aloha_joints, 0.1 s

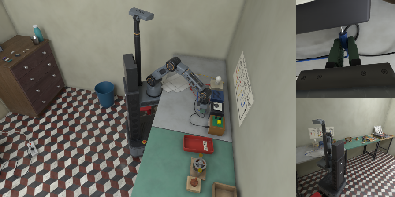R joints 55 31 86 2 60 -29, 362 -422 53, 6 -2 -100, -46 -89 -1, 14. Torso joints 442. Base. Camera -318 -1351 1195, 17 71 -69, 97 -22 1
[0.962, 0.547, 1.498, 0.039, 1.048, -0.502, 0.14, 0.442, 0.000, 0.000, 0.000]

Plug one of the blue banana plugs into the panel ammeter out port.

[0.956, 0.563, 1.473, 0.038, 1.056, -0.497, 0.00, 0.442, 0.000, 0.000, 0.000]
